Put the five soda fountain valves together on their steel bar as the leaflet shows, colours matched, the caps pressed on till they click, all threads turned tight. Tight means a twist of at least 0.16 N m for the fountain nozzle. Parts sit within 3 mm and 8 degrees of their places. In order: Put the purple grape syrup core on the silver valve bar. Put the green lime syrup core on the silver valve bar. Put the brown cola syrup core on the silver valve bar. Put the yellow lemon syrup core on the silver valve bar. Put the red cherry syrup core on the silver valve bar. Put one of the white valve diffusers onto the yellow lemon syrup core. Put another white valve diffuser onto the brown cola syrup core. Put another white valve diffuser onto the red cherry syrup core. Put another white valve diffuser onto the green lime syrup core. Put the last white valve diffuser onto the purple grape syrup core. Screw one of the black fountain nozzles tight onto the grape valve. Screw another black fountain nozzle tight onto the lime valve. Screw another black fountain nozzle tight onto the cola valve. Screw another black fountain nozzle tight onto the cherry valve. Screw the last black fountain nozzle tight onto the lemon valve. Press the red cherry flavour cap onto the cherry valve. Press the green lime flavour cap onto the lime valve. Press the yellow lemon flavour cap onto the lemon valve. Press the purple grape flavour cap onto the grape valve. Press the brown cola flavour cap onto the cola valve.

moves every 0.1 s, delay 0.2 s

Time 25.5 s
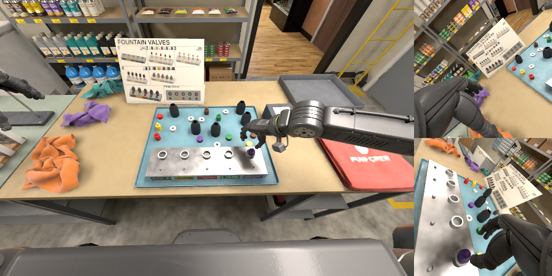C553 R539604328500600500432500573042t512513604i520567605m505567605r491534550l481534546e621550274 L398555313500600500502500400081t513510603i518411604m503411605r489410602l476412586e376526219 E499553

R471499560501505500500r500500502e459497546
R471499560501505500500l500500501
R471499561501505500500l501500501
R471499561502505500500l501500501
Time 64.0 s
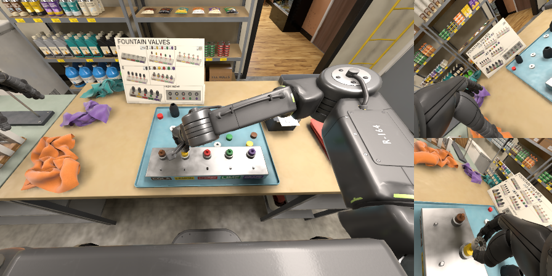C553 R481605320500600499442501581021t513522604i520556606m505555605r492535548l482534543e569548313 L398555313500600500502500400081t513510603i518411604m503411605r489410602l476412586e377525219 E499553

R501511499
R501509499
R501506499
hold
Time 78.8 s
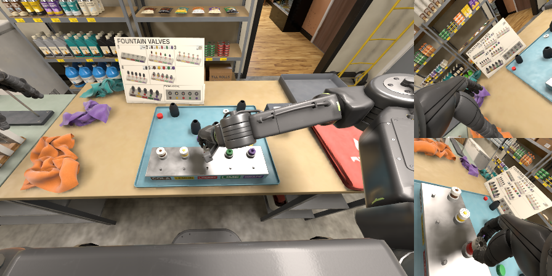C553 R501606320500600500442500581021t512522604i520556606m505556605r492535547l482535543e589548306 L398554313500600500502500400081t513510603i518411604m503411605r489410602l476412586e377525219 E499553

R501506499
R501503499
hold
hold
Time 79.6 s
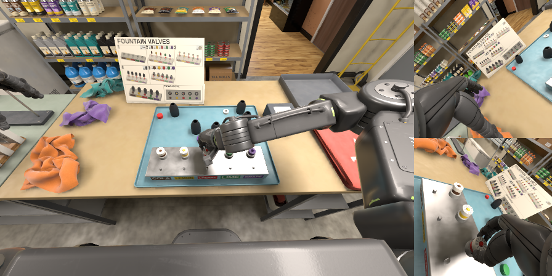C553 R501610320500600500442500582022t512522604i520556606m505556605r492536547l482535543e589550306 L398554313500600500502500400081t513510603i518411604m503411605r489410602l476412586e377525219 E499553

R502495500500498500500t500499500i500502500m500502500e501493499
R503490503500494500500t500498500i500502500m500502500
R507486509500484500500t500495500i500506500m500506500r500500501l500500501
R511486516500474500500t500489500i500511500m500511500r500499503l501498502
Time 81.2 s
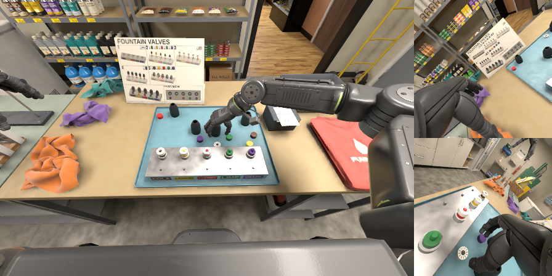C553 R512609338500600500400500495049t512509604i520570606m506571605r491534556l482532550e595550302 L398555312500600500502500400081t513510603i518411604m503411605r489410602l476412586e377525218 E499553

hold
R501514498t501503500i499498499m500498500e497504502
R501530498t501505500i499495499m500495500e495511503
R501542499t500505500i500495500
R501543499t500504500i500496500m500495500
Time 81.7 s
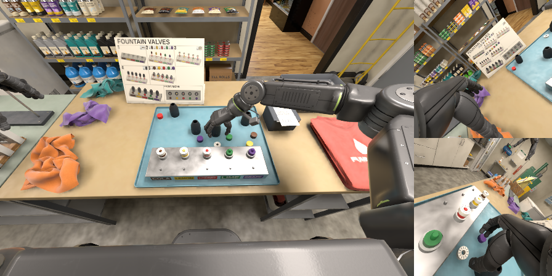C553 R512612338500600500400500495047t512510604i520569605m506569605r491534556l482532550e595551302 L398555313500600500502500400081t513510603i518411604m503411605r489410602l476412586e377525219 E499553

R501534499t500504500m500499500r500500499
R501522499t500501500i500499500m500499500r501500500
R501511499t500503500i500499500m500498500
Rt501509499i500496500m500495499r500500498l500501498
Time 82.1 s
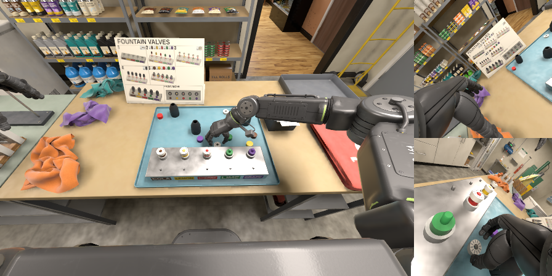C553 R512626338500600500400500495037t513515604i520564605m506565605r491534555l482532550e593558303 L398555312500600500502500400081t513510603i518411604m503411605r489410602l476412586e377525218 E499553

Rt500499500i500500501m500500501r499500500l500501500
R500499499i500501500
Rr500500501l500500501
Rt500502500i500496500m500497500
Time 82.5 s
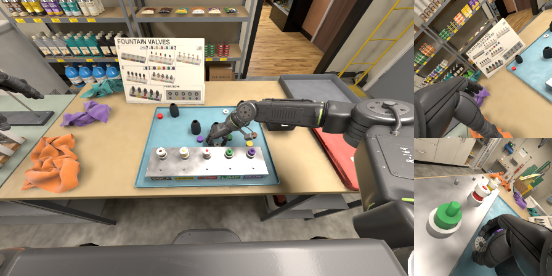C553 R512628338500600500400500495032t513518604i520563605m506563605r491533555l482533549e593559303 L398555312500600500502500400081t513510603i518411604m503411605r489410602l476412586e377525218 E499553

Rt500505500m500494499
Ri500496500
Rt500504500i500495500m500495500
Rt500504500
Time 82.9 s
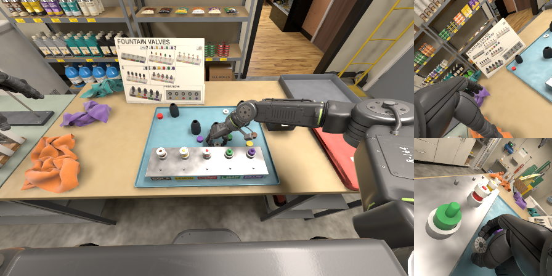C553 R512627338500600500400500495028t513519604i520560605m506559605r492534555l482533550e593559303 L398555312500600500502500400081t513510603i518411604m503411605r489410602l476412586e377525218 E499553

Rt499500500i500499500m499500500
R501499499t500506499i500498499m500498499r500500499l501500499
R501494499t501512497i499496499m500495498r500500497l501500498
R501487499t502514496i499494498m500493497
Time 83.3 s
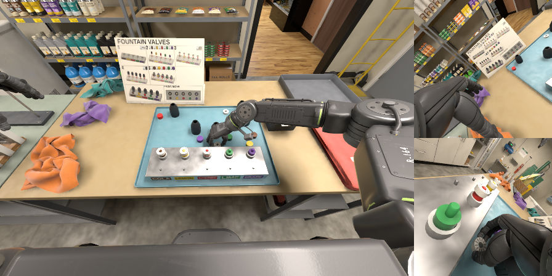C553 R512627338500600500400500495025t512520605i520557605m505558605r492534555l482533550e593559303 L398555312500600500502500400081t513510603i518411604m503411605r489410602l476412586e377525218 E499553

R501475499l500500498
R502462498t501513496i499492498m499492497r500500498l500500498e506479498
R505449492500503500500t499508498i500496499m500494498r500500498e513471493
R509443483500507500500t499509498r500500498l501500498e519466487
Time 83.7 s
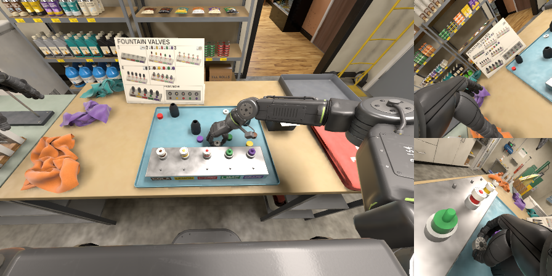C553 R512623338500600500400500495021t514523604i520556605m505557605r492533553l482533548e594557303 L398555312500600500502500400081t513510603i518411604m503411605r489410602l476412586e377525218 E499553

R516454470499512500500t499511497i499495499m500493498r500500498e528468478
R522472460499515500500t500513497m500492498r500500498l500500498
R521487460499515500500i499494499r500501498
R517495468499512500500l500501498
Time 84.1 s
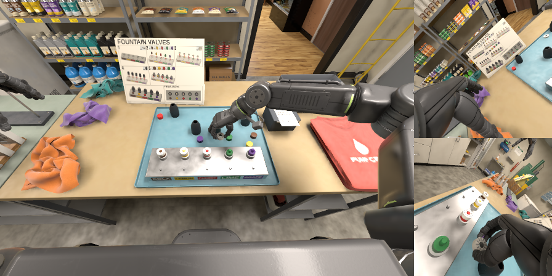C553 R515605332500600501400500505021t513522604i520555605m505557605r492533550l483533545e604544296 L398555312501600500502500400081t513510603i518411604m503411605r489410602l476412586e377525218 E499553

R511499479499508500500r500501499
R507501488499505500500t501514496r500501499
hold
Rt500511497i499496499m500493497l500501500
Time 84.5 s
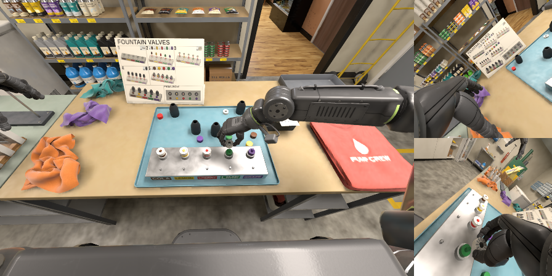C553 R521603322500600500402500519021t513522604i520555605m506557605r492534548l482534543e610542289 L398555313500600500502500400081t513510603i518411604m503411605r489410602l476412586e377526219 E499553

Rt500508498i500498499m500494498r499501499
hold
Rt500509498
hold
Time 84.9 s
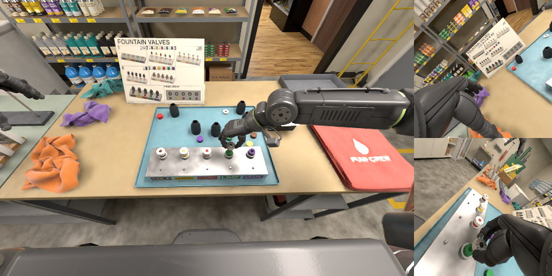C553 R521603321500600500402500520021t513522604i520555605m506557605r491535547l482535543e610542289 L398555313500600500502500400081t513510603i518411604m503411605r489410602l476412586e377526219 E499553

R500504498
R500508497
R500511497
R501511498
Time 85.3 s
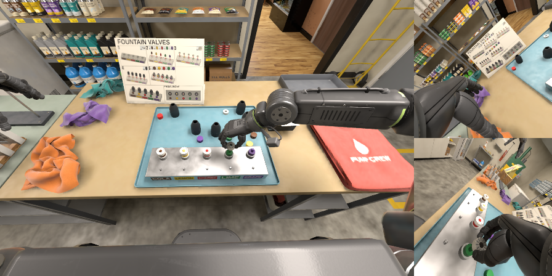C553 R521603321500600500402500520021t513522604i520555605m506557605r491536547l482535543e610542289 L398555313500600500502500400081t513510603i518411604m503411605r489410602l476412586e377526219 E499553

R501511499
R501511499
R500509499
R500507499
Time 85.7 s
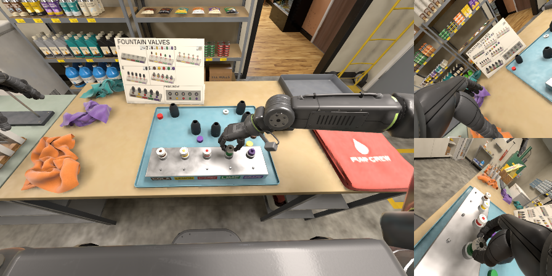C553 R521608320500600500402500520021t513522604i520555605m506557605r491536547l482535543e610544289 L398555313500600500502500400081t513510603i518411604m503411605r489410602l476412586e377526219 E499553

hold
R501501499
hold
hold
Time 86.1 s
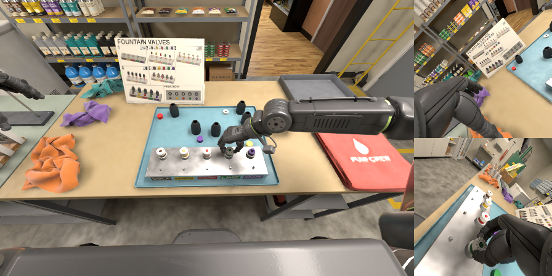C553 R521610320500600500402500520021t513522604i520555605m506557605r491536547l482535543e610545290 L398555313500600500502500400081t513510603i518411604m503411605r489410602l476412586e377525219 E499553

Rt500505499i499499500m500497499
Rt500499500i500499500m500499500
Ri500501500m500501500
R501499499t500499500i500502500m500502500
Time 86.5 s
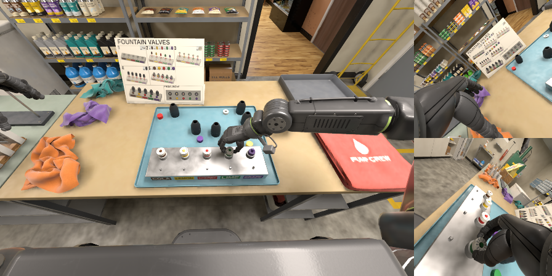C553 R521610320500600500402500520022t513522604i520556605m506557605r491536547l482535543e610545290 L398555313500600500502500400081t513510603i518411604m503411605r489410602l476412586e377526219 E499553

R501495500t500498500i500503500m500503500
R501490504t500497500i500503500m500503500
R501486515500501500500t500492500i500509500m500508500r500500502l500499502e495492504
R502485528500502500500t500489500i500511500m500510500r500499503
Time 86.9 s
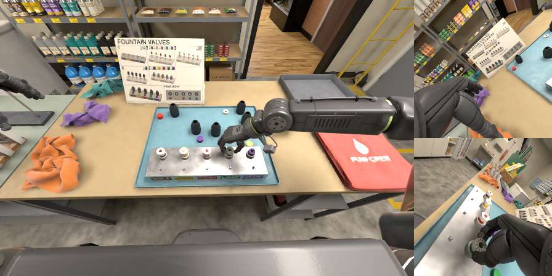C553 R521609321500600500402500520028t513519604i520558605m506560605r491536547l482535543e610545289 L398555313500600500502500400081t513510603i518411604m503411605r489410602l476412586e377526219 E499553

R503489545500503500500i500509500r501498504l501498505
R504494558500504500500r500499505l500499503
R504497566501504500500i500502500l500500503
R504499569501504500500r500501503l500500501e472507524
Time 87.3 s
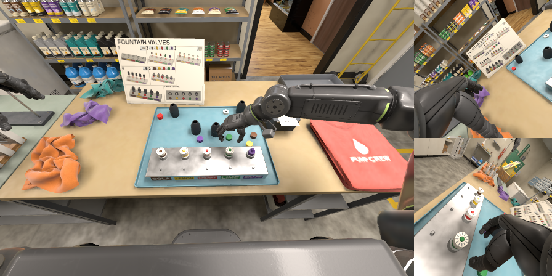C553 R522605332500600499403501522048t512509604i520569605m506569605r492534551l482533547e608543292 L398555313500600500502500400081t513510603i518411604m503411605r489410602l476412586e377526219 E499553

R504499569501505500500r500500502l501499502e468507525
R504499569501505500500l500500501e465511525
R504499569502505500500l500500501e460514526
R504500569502505500500e453514526
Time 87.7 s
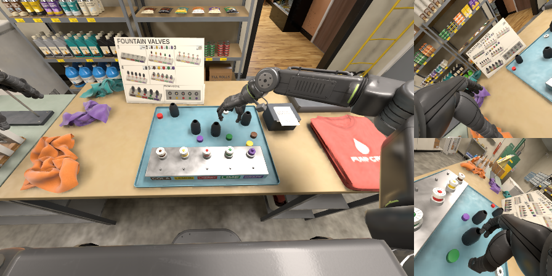C553 R523604359500600499404501528050t512508604i520570605m506570605r492534555l482533549e595546302 L398554313500600500502500400081t513510603i518411604m503411605r489410602l476412586e377525219 E499553

R504502564502504500500e447514524
R504504556501504500500
R503508541
R502512525
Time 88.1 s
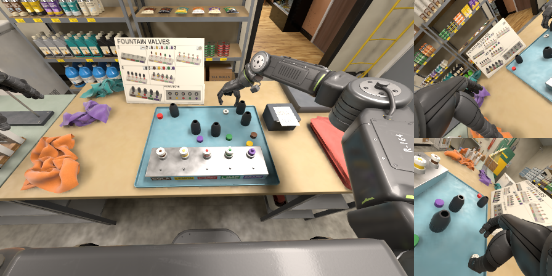C553 R525605382500600499405500533050t513508604i520570605m506570605r491534555l482533550e578552310 L398554312500600500502500400081t513510603i518411604m503411605r489410602l476412586e377525218 E499553

R502512512502501499500
R502508505
hold
hold
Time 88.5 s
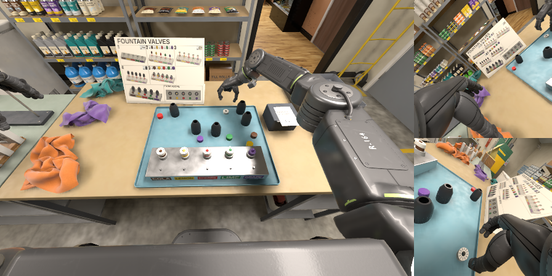C553 R525608389500600499406500534050t513508604i520570605m506570605r491534555l482533550e568555313 L398554312500600500502500400081t513510603i518411604m503411605r489410602l476412586e377525218 E499553

hold
hold
R501514498t500506500i500495500m500495500
R501529498
R501542498t500505500i500495500m500495500
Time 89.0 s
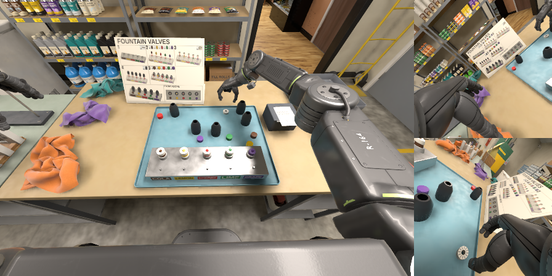C553 R525610390500600500406500534047t513509604i520569605m506569605r491534555l482533550e567557313 L398554312500600500502500400081t513510603i518411604m503411605r489410602l476412586e377525218 E499553

R501544498i500499500m499498499
R501535497t500507499i499497500m499496499r500500499l501500499
R501522497t500501500i499500500m500499500r500500501l501500500
R501510498t500506500i500497500m500497500r500500499
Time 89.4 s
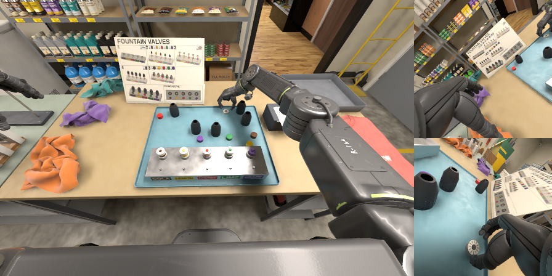C553 R525623389500600500406500534038t513514604i520565605m505564605r491534555l482533550e562563313 L398554312500600500502500400081t513510603i518411604m503411605r489410602l476412586e377525218 E499553

Rt500498500i501500500m500501500r500500501
Rt500498500
Ri500501500
hold
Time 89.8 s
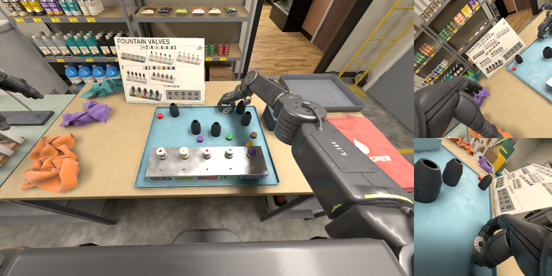C553 R525627389500600500406500534034t513516604i520563605m505563605r492534556l482533550e557567313 L398554312500600500502500400081t513510603i518411604m503411605r489410602l476412586e377525218 E499553

Rt500502500i500498500m500498500
Rt500505500i500496500m500496500
Ri500496500
Rt500504500i500496500m500496500
R501499498500501500500t500503500i500496500m500496500
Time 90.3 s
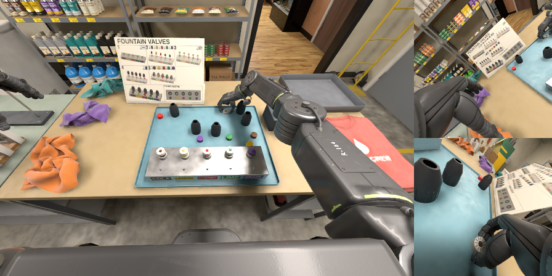C553 R525627389500600500406500534028t513519604i520560605m505560605r492534556l482533550e557567313 L398554312500600500502500400081t513510603i518411604m503411605r489410602l476412586e377525218 E499553

Rt500503500i500496500m500496500
R501498498i500499500m500499500r500500499
R500494498t501508498i499497499m500498499r500500498l500500499
R500487498t501514496i499495498m500496498r500500497l500500498
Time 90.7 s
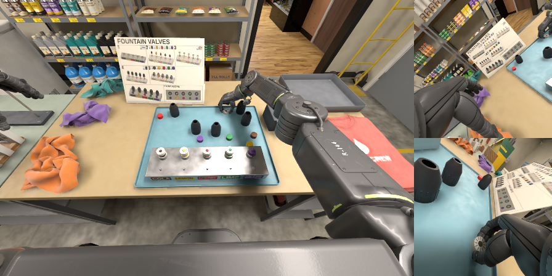C553 R526627389501600500406501535024t513521604i520557605m505557605r492534556l482533550e558567313 L398554312500600500502500400081t513510603i518411604m503411605r489410602l476412586e377525218 E499553

R501475498i499494498m500495498
R502463496t501513496i499492498m500494498r500500498l501500498e524477502
R504450489500501500500t501512497r500500498l501500498e539467498
R506444478500503500500r500500498e554461490
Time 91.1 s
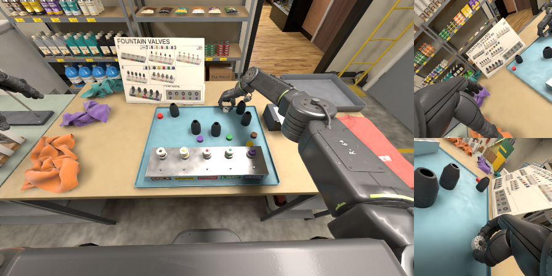C553 R525622389501600500406501535021t513523604i520558605m505556604r492534553l482533548e562564313 L398554312501600500502500400081t513510603i518411604m503411605r489410602l476412586e377525218 E499553

R511453460500507501500r500500498l500500498e568461480 Le500499502
R515469444500510501500
R517485433499512501500t501513497r500500498l500500498
R517494429499512501500
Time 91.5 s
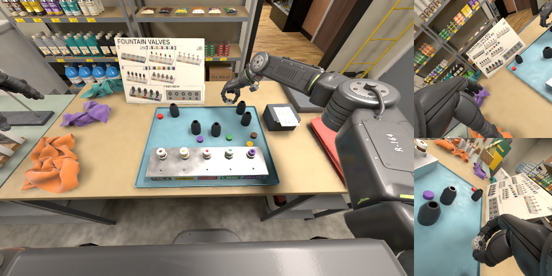C553 R528605381501600501408501540021t513523604i520557605m505556604r492534551l482533545e580552310 L398555312501600500502500400081t513510603i518411604m503411605r489410602l476412586e377525218 E499553

R517498428498513501500e551478459
R517500428498513501500r500501498l500501499e545482458
R517500428498513501500e540486457
R517500429499512501500e536493456
